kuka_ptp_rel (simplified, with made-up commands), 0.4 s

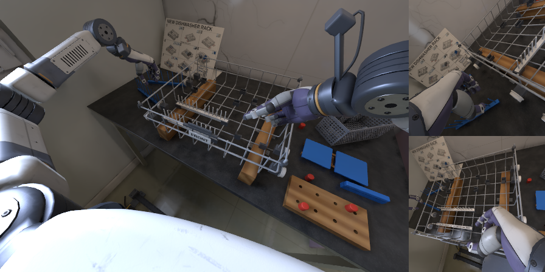R joints 85 47 -62 132 83 -76 128, 415 -19 259, -14 81 -57, 84 -20 -50, 27, tips 16 18 125, 15 76 126, 7 43 74, -10 40 66, -21 39 60. L joints 83 66 -70 78 97 -68 -20, 619 417 166, -1 -1 -100, -86 50 0, 31, tips 15 -24 124, 21 -70 125, 4 -70 125, -13 -70 121, -28 -72 109. Torso joints 566. Base. Camera 122 21 511, 59 17 -79, 28 -96 0

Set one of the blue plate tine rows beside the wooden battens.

R: PTP_REL {A1 0.03, A2 -0.01, A3 0.01, A4 0.05, A5 0.00, A6 -0.02, A7 0.06}
R: GRIP(27.2)
L: PTP_REL {A1 -3.50, A2 -8.44, A3 2.07, A4 -23.95, A5 4.48, A6 -0.57, A7 -21.67}
